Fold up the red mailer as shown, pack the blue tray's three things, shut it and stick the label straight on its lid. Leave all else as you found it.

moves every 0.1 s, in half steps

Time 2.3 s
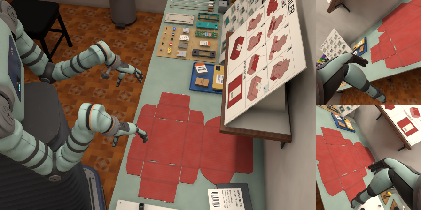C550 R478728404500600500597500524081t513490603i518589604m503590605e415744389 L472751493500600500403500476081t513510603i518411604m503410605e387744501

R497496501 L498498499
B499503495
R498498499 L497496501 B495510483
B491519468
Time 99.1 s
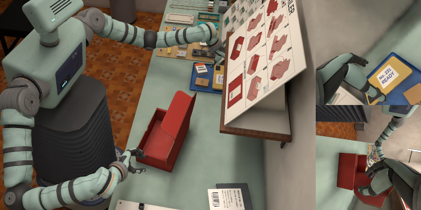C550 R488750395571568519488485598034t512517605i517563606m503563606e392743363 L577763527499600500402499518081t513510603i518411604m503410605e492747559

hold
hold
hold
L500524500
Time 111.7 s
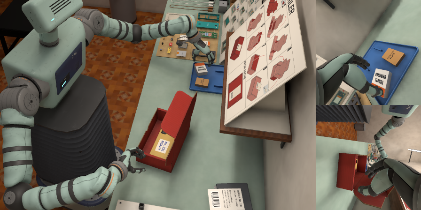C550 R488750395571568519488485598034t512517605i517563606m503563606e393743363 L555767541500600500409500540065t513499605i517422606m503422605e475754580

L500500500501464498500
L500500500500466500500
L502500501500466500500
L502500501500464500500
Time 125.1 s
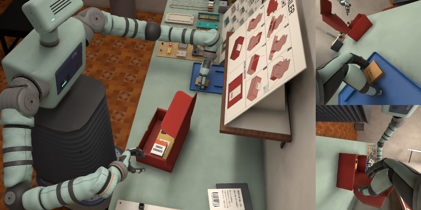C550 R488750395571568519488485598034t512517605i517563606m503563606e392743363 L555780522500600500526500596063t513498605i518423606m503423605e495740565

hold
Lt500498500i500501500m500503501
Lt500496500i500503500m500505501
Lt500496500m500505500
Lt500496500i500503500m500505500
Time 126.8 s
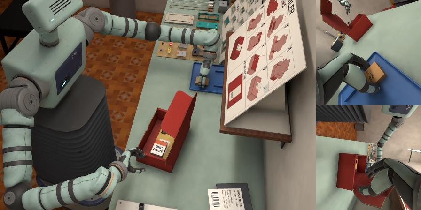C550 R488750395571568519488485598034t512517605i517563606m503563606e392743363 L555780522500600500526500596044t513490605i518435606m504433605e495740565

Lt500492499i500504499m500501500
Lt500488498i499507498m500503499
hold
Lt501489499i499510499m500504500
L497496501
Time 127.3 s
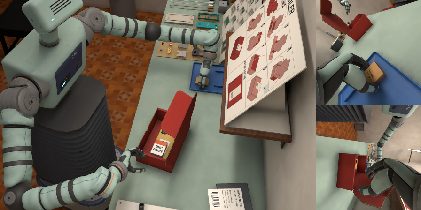C550 R488750395571568519488485598034t512517605i517563606m503563606e392743363 L555780522500600500526500596041t512488604i518435605m503434605e495740565

L497490501i500509499
L497480501m500503499
L498466499
L498452499
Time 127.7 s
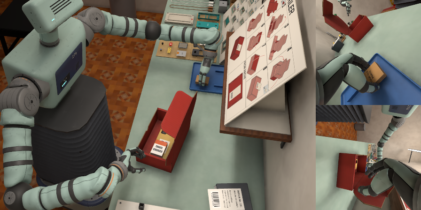C550 R488750395571568519488485598034t512517605i517563606m503563606e392743363 L555776521500600500526500596040t512488605i518436605m503435605e495739566

L497440501
L497436501
L499456502
hold
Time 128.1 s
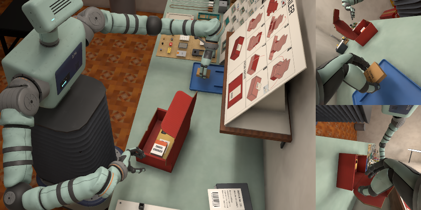C550 R488749395571568519488485598034t512517605i517563606m503563606e392743363 L555765522500600500526500596040t512488605i518436605m503435605e497733568

L497496501
hold
L494496499500496500500
L480490485500484500500
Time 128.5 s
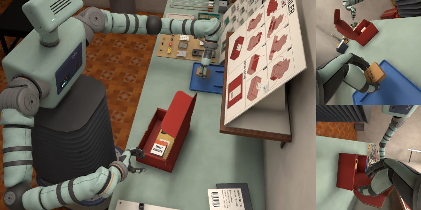C550 R488750395571568519488485598034t512517605i517563606m503563606e392743363 L554764521500600500523500597040t512488605i518436605m503435605e496733569

L465486468500470500500
L457484462498464499500e473528527
L455484461497462501500
L455486461499462502500
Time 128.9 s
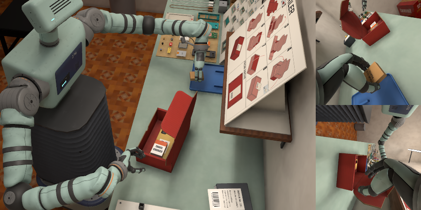C550 R488750395571568519488485598034t512517605i517563606m503563606e392743363 L545762513500600500496500600040t512488605i518436605m503435605e490738575

L457486462499464502500
L457484462497464501500
L457484462498464499500
L458484460500462500500
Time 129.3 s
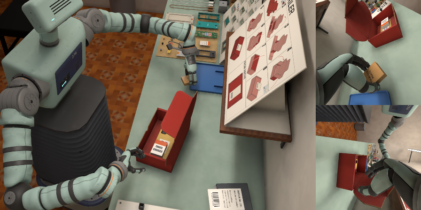C550 R488750395571568519488485598034t512517605i517563606m503563606e392743363 L536759504501600500469500595040t512488605i518436605m503435605e487739580

L458486458499462502500e500504496
L463486458499464502500e507506486
L469490455499464502500
L473492448498462499500
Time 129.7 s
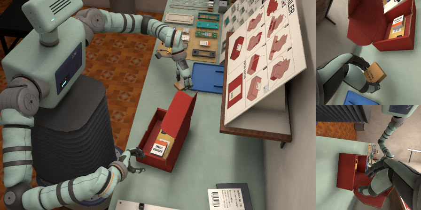C550 R488750395571568519488485598034t512517605i517563606m503563606e393743363 L528757494500600500443500582040t512488605i518436605m503435605e489739578

L471490438498464499500
L467492424499464502500
L466496413499464502500e538506409
L467496407500466500500t502488499e533508396
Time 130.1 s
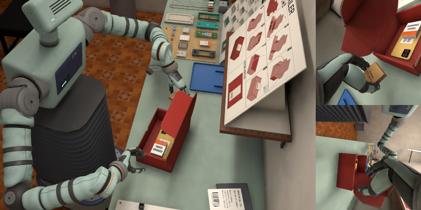C550 R488750395571568519488485598034t512517605i517563606m503563606e393743363 L522756476500600500423500564040t513488605i518436605m503435605e496739563

L465496406500470500500
L465496406498470499500
L464500407497470501500
L469518416497472501500
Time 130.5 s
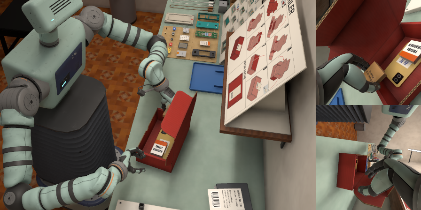C550 R488750395571568519488485598034t512517605i517563606m503563606e392743363 L515757455500600500411500545040t513488605i518436605m503435605e501738539

L475542431498478499500
L484568453500488500500
L493582478
L498570495498498499500
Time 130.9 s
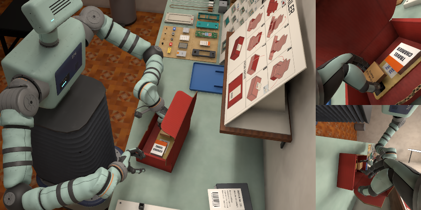C550 R488750395571568519488485598034t512517605i517563606m503563606e392743363 L512773446500600501407500537040t513488605i518436605m503435605e497744528

L499546502t501491499i500506499m500502500
L498520504t500497500i500502500m500501500
Lt500501500i500499500m500499500
Lt500501500i500499500m500499500
Lt500502500i500498500m500498500
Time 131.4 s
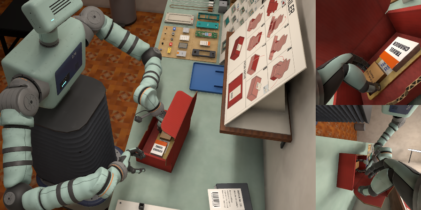C550 R488750395571568519488485598034t512517605i517563606m503563606e392743363 L512777446500600500407500537044t513490605i518434606m503434605e495747529

Lt500502500i500498500m500497500
Lt500505500i500494500m500494500
Lt500505500i500493500m500494500
Li500495500
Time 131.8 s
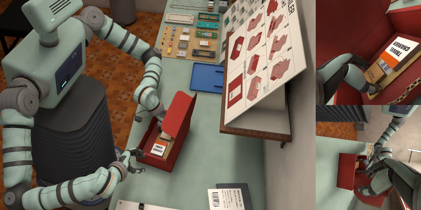C550 R488750395571568519488485598034t512517605i517563606m503563606e392743363 L512777446500600500407500537053t513494605i518428606m503429605e495747529

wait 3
Lt499500500
hold
L497496505
hold
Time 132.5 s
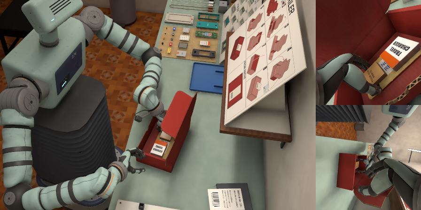C550 R488750395571568519488485598034t512517605i517563606m503563606e392743363 L512777446500600500407500537057t512496605i518427606m503427605e495747529

L497496505
hold
hold
L495454506
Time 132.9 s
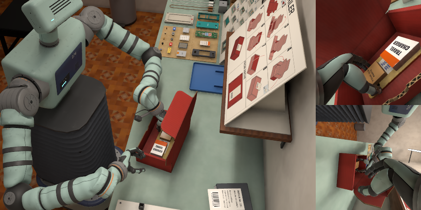C550 R488750395571568519488485598034t512517605i517563606m503563606e392743363 L511776447500600500407500537057t512496605i518427606m503427605e495747529

L492414512500502500500
L490408520500510500500
L493420528498518499500
L499448533498528499500
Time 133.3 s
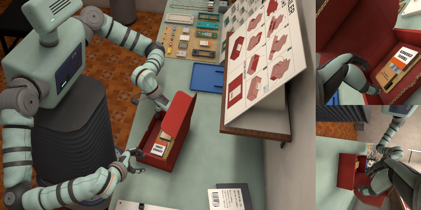C550 R488750395571568519488485598034t512517605i517563606m503563606e392743363 L510758451501600499411501546057t512496605i518427606m503427605e499741531

L504476536498534499500t500499500i500502500m500503500
L504488536496536498500t500494500i500507500m500508500
L504488536497536496500t500490500i500511500m500510500
L504488536497536496500t500490500i500506500m500505500
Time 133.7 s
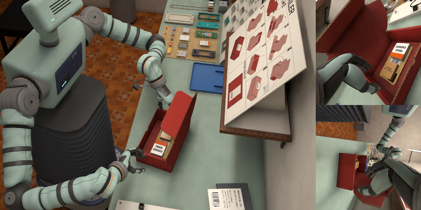C550 R488750395571568519488485598034t512517605i517563606m503563606e392743363 L511755459502600497427504568042t512489605i518435606m503435605e499741543

L504488536496538498500t500498500i500505500m500504500
L504488536496538498500t500497500
L504488536497536496500i500503500m500501500
L504488536497536496500t501493499i500505499m500502500
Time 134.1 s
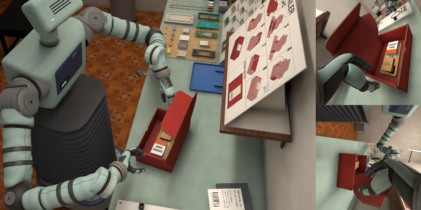C550 R488750395571568519488485598034t512517605i517563606m503563606e392743363 L512753466503600493450507586035t513485605i518438606m503437605e497741555

L505488534498538499500t500499500i500501500m500501500
L507488530497538501500t500499500i500499500
L509488530497536501500t500501500
L511488526497536501500
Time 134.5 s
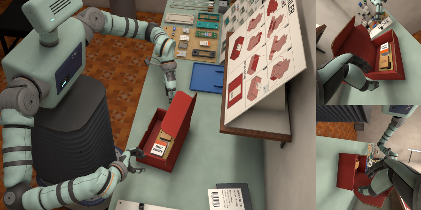C550 R488750395571568519488485598034t512517605i517563606m503563606e392743363 L514751472501600491476509597033t513483605i518438606m503438605e495740564

L514486521496538503500e500498504
L517484520496538503500e502498496
L516484517496536503500
R503494499500496496500 L516484517498536504500
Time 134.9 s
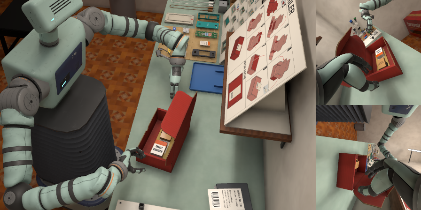C550 R488750395571568519488485598034t512517605i517563606m503563606e392743363 L518748476495599488503512599033t513484605i518438606m503438605e496738564

R505492498499492493500 L515486519498536504500
R508490497500490491500 L517486520497536505500
R508490497500492491500 L516484517495538504500
R506490496500492491500 L516486517496538503500
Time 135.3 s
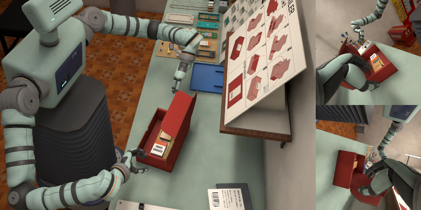C550 R490748394574563524480486597034t512517605i517563606m503563606e395744363 L522745480488599488531515594033t513484605i518438606m503438605e498735562

R506490496499490493500 L516486517496536503500
R506490496501490494500 L515484514494534499500
R506490496502492492500 L514486512489532495500
R508490497500492491500 L510490507484526487500
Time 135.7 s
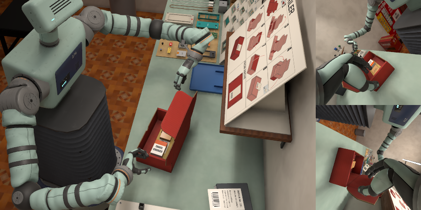C550 R492746393575558530473486595034t512517605i517563606m503563606e398744364 L525743482487598484554520582033t513484605i518438606m503438605e501731558

R508490497500492491500 L508492502478520482500
R505490498499492493500 L507492499475518478500
R507490499499490493500 L508494497475516478500
R508490497499490493500 L506496496474516480500e492530485
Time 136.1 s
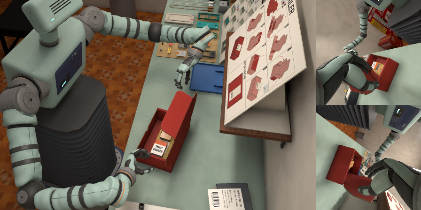C550 R494745393576554536465488593034t512517605i517563606m503563606e402743365 L528742481499594467568525569033t513484605i518438606m503438605e500735557

R506490496500492491500 L508494497474516480500
R506490496500492491500 L508494497474516480500
R508490497499492493500 L508494497473516477500
R508490497499490493500 L507494499473516477500
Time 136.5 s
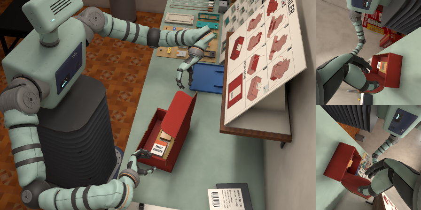C550 R496743392577549541458491590034t512517605i517563606m503563606e405743365 L530741480508585448580525554033t513484605i518438606m503438605e498740554

R508492497502492492500 L508494497474516480500
R508490497502492492500 L508496497474516480500
R506490496499492493500 L508498497474516480500
R506490496499492493500 L508496497474516480500
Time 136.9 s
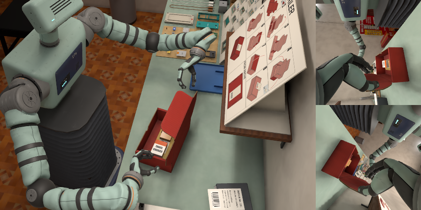C550 R498741391577545546452493587034t512517605i517563606m503563606e409742366 L533740478513571431589522539033t513484605i518438606m503438605e496745552

R508490497500490491500 L508494497475516478500
R508490497500490491500 L509494496473516477500
R508490497499492493500 L509496496473516477500
R506492496499492493500 L509498496474516480500
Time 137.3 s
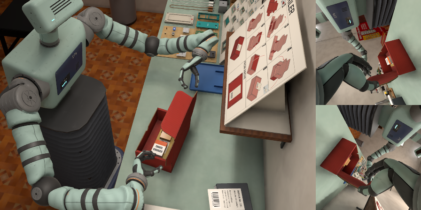C550 R500740390576540551445496584034t512517605i517563606m503563606e413741367 L535739477513553417596513524033t513484605i518438606m503438605e495747548

R506490496500492491500 L511496497474516480500
R508490497500492491500 L511496497474516480500
R507490499499492493500 L508496497476514481500
R503494499500494496500 L504496497484508487500
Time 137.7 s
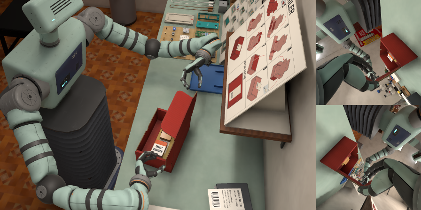C550 R502738390575536556440499580034t512517605i517563606m503563606e417739367 L538738475510535407599502511033t513484605i518438606m503438605e495747544

L500496500
hold
hold
hold
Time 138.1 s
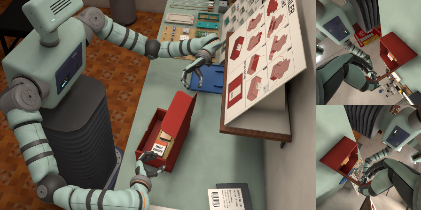C550 R502738389574535557440499580034t512517605i517563606m503563606e418738367 L538738475510534407599501511033t513484605i518438606m503438605e495748543

R513504514500502500500 L500504482501498498500e500502473
R528510528498502499500 L501512462
R531512527 L500514460501498498500
R527510523t501504500i500496500m500497500 L502512465t500497500i500504500m500503500
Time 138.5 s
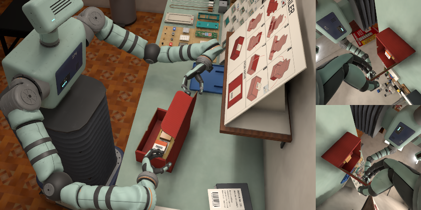C550 R508741394575535556440500580034t512517605i517563606m503563606e422740370 L538741468511535407599500512033t513484605i518438606m503438605e495749537

R519506521500502500500t501506500i500494500m500494500 L500508473t500495500i500506500m500505500
R514504516i500494500 L499504479t500495500m500505500
R505502512498502499500t500505500i500494500m500494500 L495500488501498498500t500495500i500506500m500505500
R496498507498504499500t500505500i500494500m500494500 L492498498501496498500t500495500i500506500m500505500
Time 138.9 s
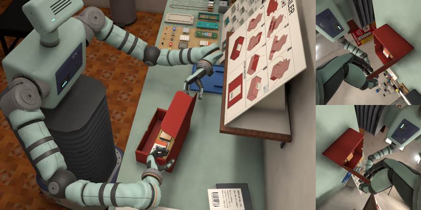C550 R511743397576536555441500581020t513523605i517555606m503556606e425741372 L538743464512535407599500513021t513478605i518445606m503444605e494749533

R493496505500504500500i500493500m500494500 L492496503500496500500t500496500i500506500m500505500
R493496505500504500500t500505500i500493500m500494500 L492496503500496500500t500496500i500506500m500505500
R493496505500504500500t500505500i500493500m500494500 L492498503498496499500t500495500i500506500m500505500
R492496507500504500500t500505500i500493500m500494500 L492498503498496499500i500506500m500505500
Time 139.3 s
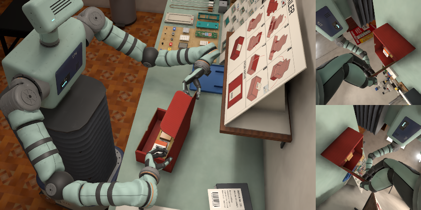C550 R510742398577536552444500583007t513529605i517547606m503549606e422743372 L537743464515534407599499516009t513473605i518452606m503450605e493751534

R493498505500504500500t500505499i500494499m500494499 L490496502500496500500t500495500i500507500m500505500
R493498505500504500500t500505498i500496498m500498498 L490496502t500501500m500505500
R495496506t501512495i500492496m501496497 L492498503500496500500t500498499i499503499m500501499
R495496506500506500500t502518492i499488494m501494496 L490498502500494500500t500490496i499506497m500502498
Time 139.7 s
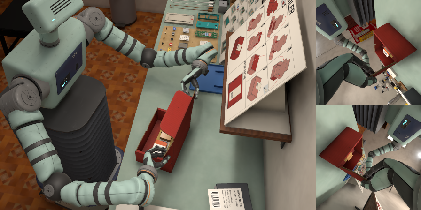C550 R509742399579536550446500584001t513532604i518544605m504547605e420744372 L536743464518535408598499519005t513473605i518457606m503454605e491753534

R491496509498516504500t502518492 L487496500504484502500t501481494i499509496m500503498
R489496512498528508500t502517493 L483496498507472504500t502479492i499512494m500506497
R490496515498532508500m500494497 L481494497507466504500t502482493
R490496515498534508500 L481494497507464504500i497512494e463534488
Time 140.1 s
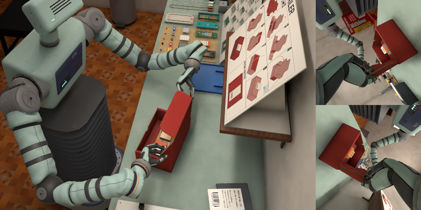C550 R507743400585541532465499594000t513532604i517543605m504546604e414748371 L533743464536540416592500539000t513469604i521459605m503455604e485760535

R494496517498534508500 L482496495507464504500t502482493i496511495
R495494518498532508500 L483496494506466505500
R494496520498532508500 L484496492508466506500
R494496520500534509500 L485496490508466506500e479516493
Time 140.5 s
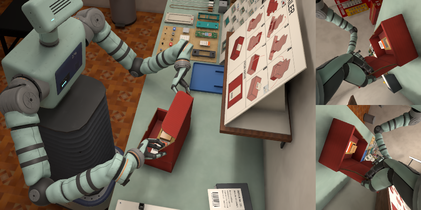C550 R506742403588547509490499599000t513532604i517543605m504545604e407750371 L530742463555547431578501562000t513469604i520459605m503456604e478766533

R494496520500534509500 L483496489506466505500e483514502
R496496521500532509500 L483496489506466505500e486512502
R497496519499532511500 L485496490508466506500e491506500
R497496519498532508500m500496499 L485496490508466506500e497502505
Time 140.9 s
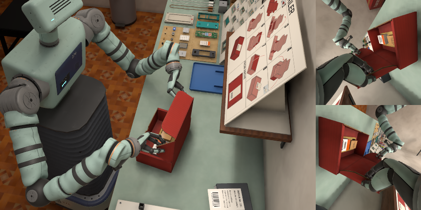C550 R506742406584553487515500599000t513532604i517543605m504545604e405750370 L528742461569553450559500581000t513469604i520459605m503456604e475768533

R499496520499534506500 L486496488504466505500e501500507
R501496521500534504500 L487498486503466504500e500502500
R503498520501534503500 L489498486501466503500e492504485
R506498519501534503500 L490498484501464503500e493502478
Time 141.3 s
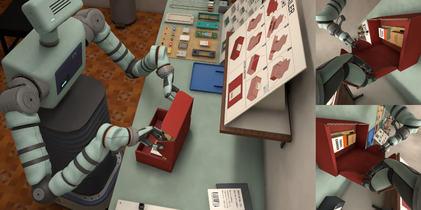C550 R506742409576555467540500592000t513532604i517543605m503545604e409752372 L526742459578555470535500593000t513469604i520459605m503456604e474769533

R504498518501534503500 L490498484501464503500t503481492i496511494e500498482
R504498518501536503500 L490498484501464503500e505494482
R506498519501536503500 L490498484502466501500e507492479
R505498516499532502500 L492498485502468501500e507490477
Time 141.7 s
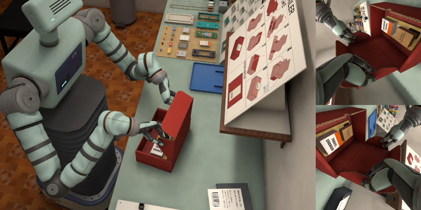C550 R507742412565557449562499578000t513532603i516543605m503545604e416756380 L524742456582556492509500600000t513469604i522460604m503457603e474768529

R502498510499520502500 L494498490502480501500e506492483
R499498506 Lt504481492i495511495
hold
hold
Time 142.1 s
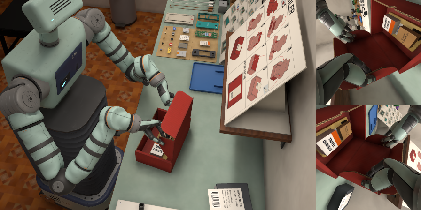C550 R507742413561557445567500574000t513533603i516543605m503545604e419758383 L524742455582557498503500600000t513469604i515459605m503456604e475767527

R487506504496496491500 L489506508496504491500i501510495
R476514508490494479500 L478512511490506479500
R472516510489492474500 L473516513489508474500
R473518509489492474500 L476520512490510472500
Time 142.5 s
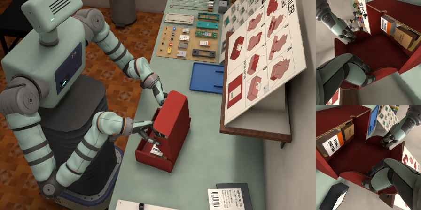C550 R503745414571543445563495578000t513533603i516543605m503544604e410762382 L520745457590543490508506599000t513469604i518459605m503456604e471771536

R475520505488490476500 L478522511491512473500
R478524504487486477500 L480524512494516477500t503481492i498511495
R479524502488482480500 L484526514496518478500
R480526503487482482500 L484526514498518477500
